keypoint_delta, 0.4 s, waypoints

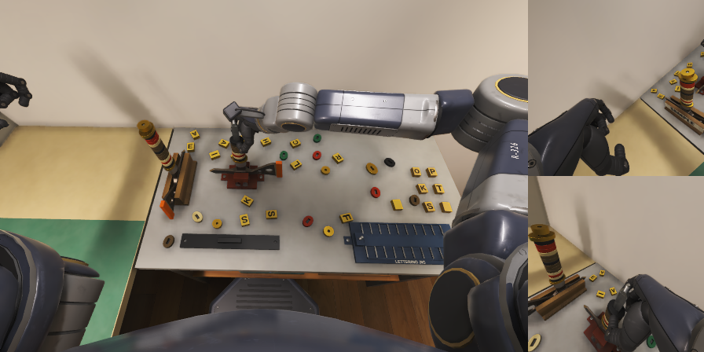R -71 466 369, -36 92 -14, -35 1 94, 13, tips 17 27 107, 17 65 108, 7 45 63, -10 43 56, -22 42 51. L -491 333 328, 9 100 -1, -19 0 -98, 26, tips 16 -19 107, 16 -75 108, 6 -44 74, -10 -40 66, -21 -39 59. Base. Head 1 60. Camera 1412, 0 87 50, 100 0 0

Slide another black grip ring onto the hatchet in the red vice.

R500507500495499512504499488t499505497i501492497m500500500r501499501l501498501 L499500500502501505501501496t500500501i500500500m500500500r500500500l500500499 E502499
